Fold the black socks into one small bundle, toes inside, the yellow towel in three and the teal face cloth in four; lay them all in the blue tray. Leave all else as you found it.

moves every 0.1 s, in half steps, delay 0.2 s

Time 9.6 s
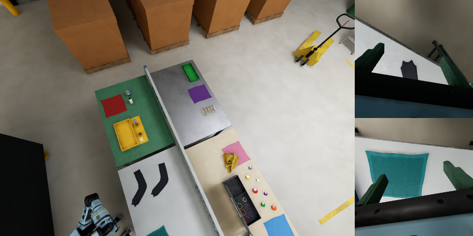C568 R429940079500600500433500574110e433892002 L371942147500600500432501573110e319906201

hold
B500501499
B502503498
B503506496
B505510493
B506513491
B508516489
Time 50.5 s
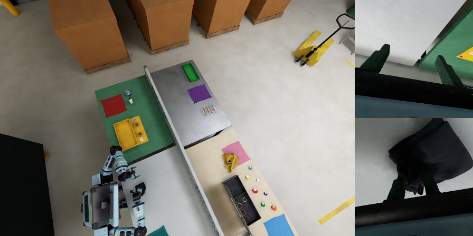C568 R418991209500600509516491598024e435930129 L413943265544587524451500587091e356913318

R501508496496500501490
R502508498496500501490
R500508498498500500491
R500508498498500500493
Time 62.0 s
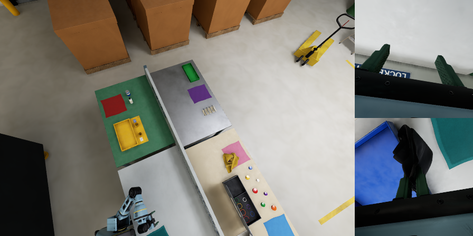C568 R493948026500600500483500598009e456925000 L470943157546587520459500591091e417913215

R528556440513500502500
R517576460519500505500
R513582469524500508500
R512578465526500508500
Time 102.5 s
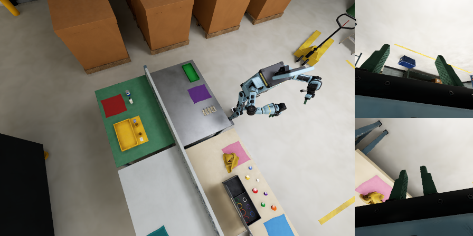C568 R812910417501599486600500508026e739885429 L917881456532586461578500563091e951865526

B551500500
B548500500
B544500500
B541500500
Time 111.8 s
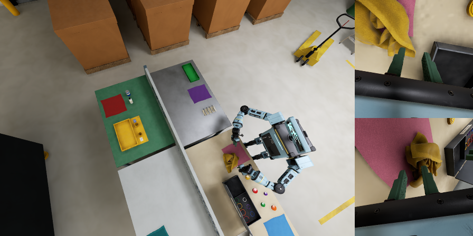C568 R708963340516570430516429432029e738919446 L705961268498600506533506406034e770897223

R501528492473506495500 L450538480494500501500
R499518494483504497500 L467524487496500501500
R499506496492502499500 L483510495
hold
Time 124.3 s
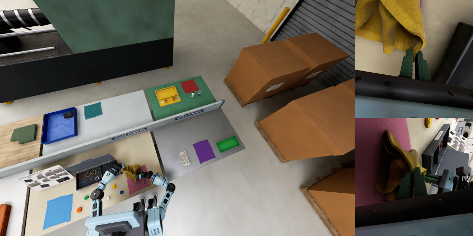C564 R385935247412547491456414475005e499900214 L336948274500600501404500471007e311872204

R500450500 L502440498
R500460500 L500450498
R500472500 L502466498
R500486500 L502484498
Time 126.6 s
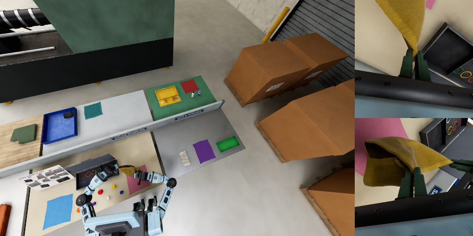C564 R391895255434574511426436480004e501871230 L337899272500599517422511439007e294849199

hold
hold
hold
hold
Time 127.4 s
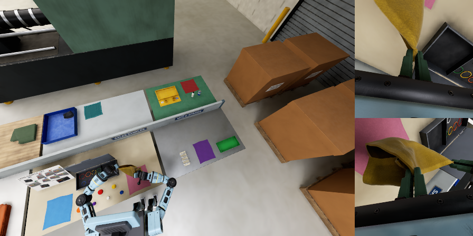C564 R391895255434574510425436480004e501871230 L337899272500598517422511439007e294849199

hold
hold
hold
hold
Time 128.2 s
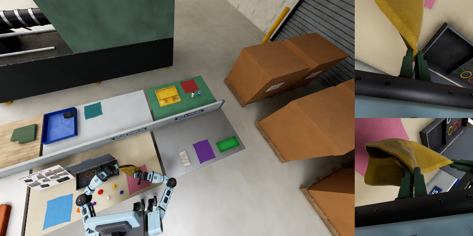C564 R391895255434574510425436480004e501871230 L337899272500598517422511439007e294849199

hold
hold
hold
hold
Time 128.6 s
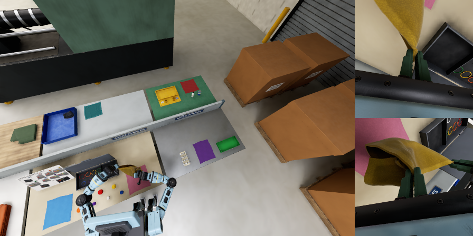C564 R391895255434574510425436480004e501871230 L337899272500598517422511439007e294849199

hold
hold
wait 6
R508494498500500498500 L506494492500494500500
R516488496499500496500 L514484482498488498500
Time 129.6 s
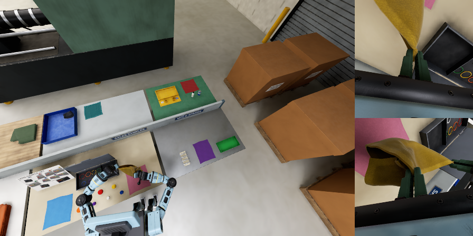C564 R391895255434574510425436480004e501871230 L337899272500598517422511439007e294849199

R530478495498500492500 L523468468494480499500
R542470495497500488500 L535458455489472498500
R552462492497500486500 L546448442489466496500e507468505
R559458491495500487500 L550442433487460497500
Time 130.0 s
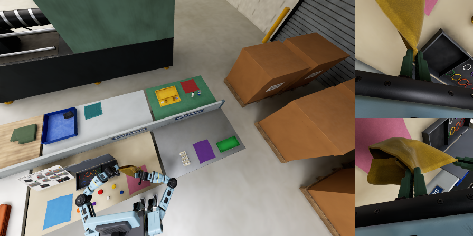C564 R396891254437577510423439481004e503869230 L341894267499599514430509430007e294848199

R561458490494500485500 L554442430487458497500
R563466490494500485500 L556450430487460497500
R565482487493500485500 L558464429489462496500
R566500485491500486500 L560482429491464498500e512474506
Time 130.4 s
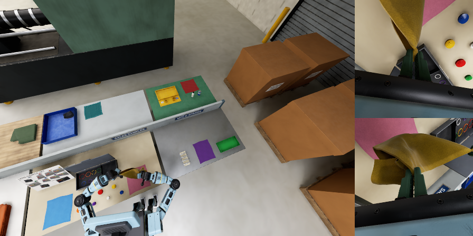C564 R407883253444582507418445482004e509861229 L351884255499600506450505413007e296841200

R570520482489500486500 L564500428496466499500e513470505
R570536482489500488500 L562516430498470498500e514484507
R559548491490502492500 L553534443498474498500
R546558502492502494500 L541550464498478500500
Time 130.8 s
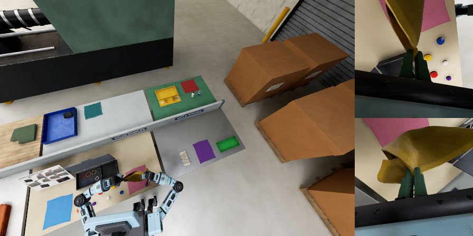C564 R423884249453588501412454486004e517858224 L366879237500600501478501402007e299836202

R527564518e518512479 L521562493500482500500
R510572533504502501500 L504572518500486500500
R496576544507502505500 L492582537500490498500
R489580550507502505500 L484588549500492498500
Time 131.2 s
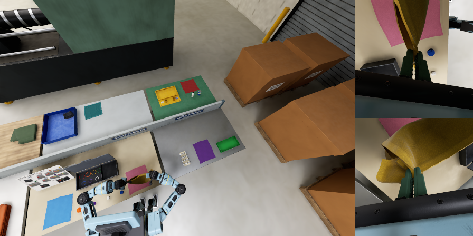C564 R432897251456590498411456489004e524860217 L373891232500600500494500400006e302839204

R488580554510504506500 L480588554500492500500e502558502
R486578556512504508500 L480588554502494500500
R484578557512502508500 L481588553502494500500
R483572559512502508500 L478582558
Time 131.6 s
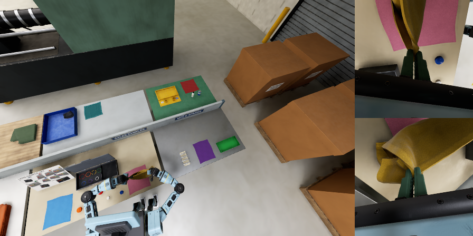C564 R430912260452588503413453488004e522868217 L370908241500600499499499400005e303850205

R482570564512502508500 L475580561500498500500
R479568568514502507500 L474578564
R477564569516504509500 L472574566
R476562567516504509500 L472570568
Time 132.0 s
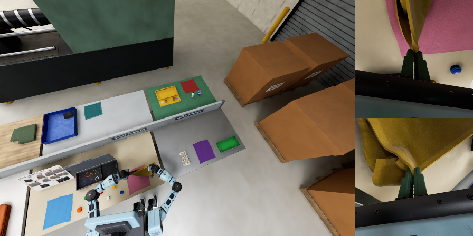C564 R426929273447584510415449484004e516876219 L366926253500600499502499400005e307860205

R476554567514502507500 L474564565
R477548563513502505500 L475558561
R478538558513502503500 L475546559
R480532554511500502500 L476538557
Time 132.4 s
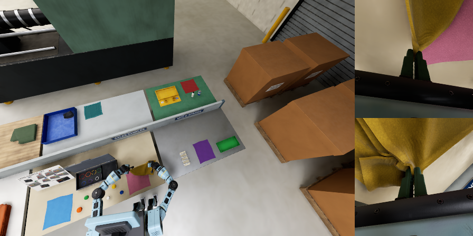C564 R420944289442579521418446480004e505884222 L359944269500600499502499400005e315867208

R480524548508500500500 L481530550502498498500
R484522538506502501500 L485524540
R490514527506502501500 L488516529
R493508516504500499500 L494510518
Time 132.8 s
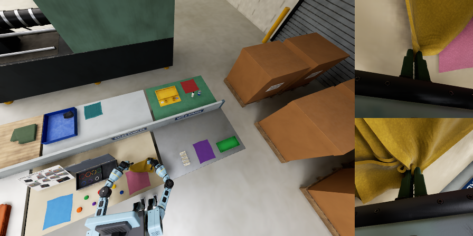C564 R416950299442577526419446476004e494888225 L354951279500600499503499400005e330872210

R498504509 L496504509
hold
hold
R500502500
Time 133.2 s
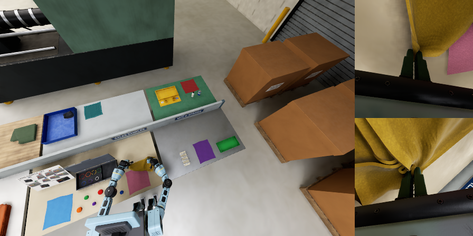C564 R415952303442576528419447475004e489889226 L352954283500600500503500400005e343873211

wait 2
R500500500500500502511
R500496500500500502526
R500494500
R500494500 L500498500
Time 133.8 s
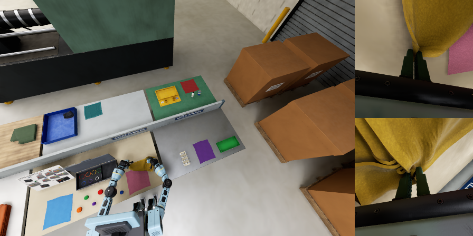C564 R414951303441576528419446475018e489889226 L352954283500600500503500400005e343873211

L491500498
R500498500 L478500495
L465500492
L457500489
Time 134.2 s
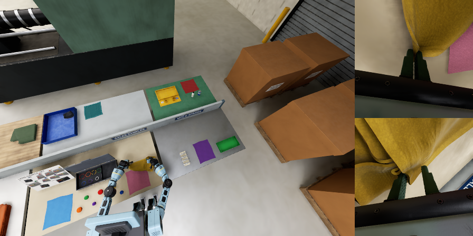C564 R415951303441576528419446475030e489889226 L351954283500600500503500400005e341873211

R500496500 L455500490
R500490500 L455500490
R502478498500500498500 L455498490
R501468494499500494500 L457500491
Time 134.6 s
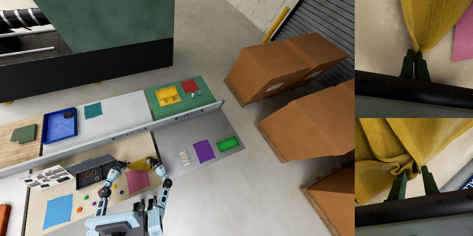C564 R415950303441576528419446475030e490889226 L342954280500600500503500400005e328873209

R491466490498498484500 L470500493
R481470488498498472503 L483502496
R470474486497498462500 L491500498
R468476487498500455500
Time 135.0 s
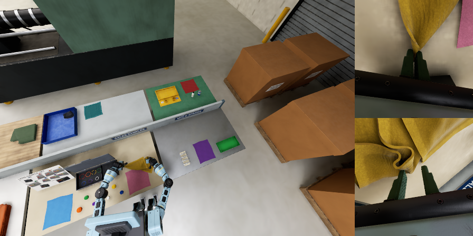C564 R414943302448581527415453475031e492885228 L334953279500600500503500400005e320873207

R468476487497500451500
R470476486498500453500
R475480489497500462500
R482486492498500472500
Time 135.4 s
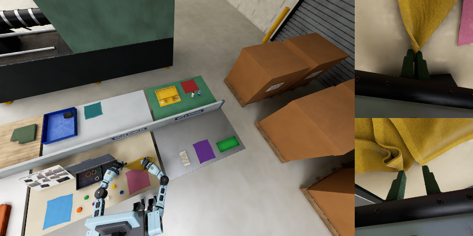C564 R407938299477594526405484475033e481876235 L333953278500600500503500400005e319873207

R491492496
R498496498499500496500
hold
hold
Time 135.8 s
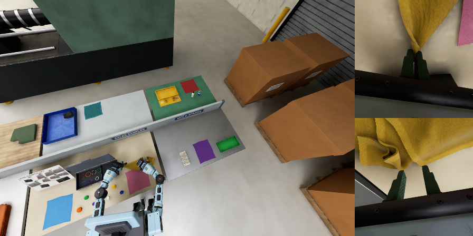C564 R404935297493597525403500475033e469871238 L333954278500600500503500400005e319873207

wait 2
R500502498
hold
R500502500
hold
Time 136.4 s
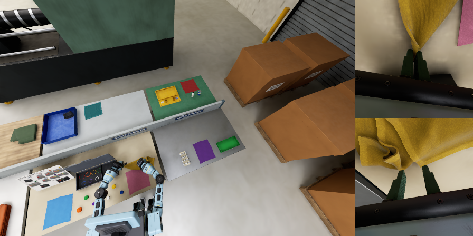C564 R404935297494597525403500475033e469871238 L333953278500600500503500400005e319873207

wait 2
R494514508502494502500
R486530518507486503500
R478550530509480502500
R476558538511476504500
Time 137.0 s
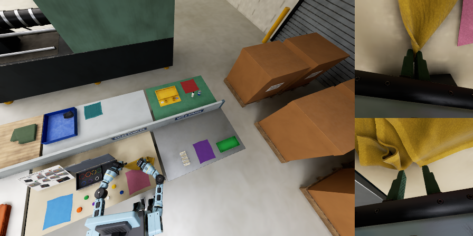C564 R403936298493596526404500474033e468872238 L333953278500600500503500400005e319873207

R477552532511478504500
R483536524509484504500
R491518512 L500500500
hold
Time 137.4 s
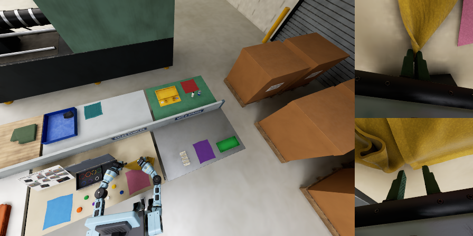C564 R398947305486594530409500458033e460876236 L333954278500600500503500400005e319873207

hold
hold
hold
hold
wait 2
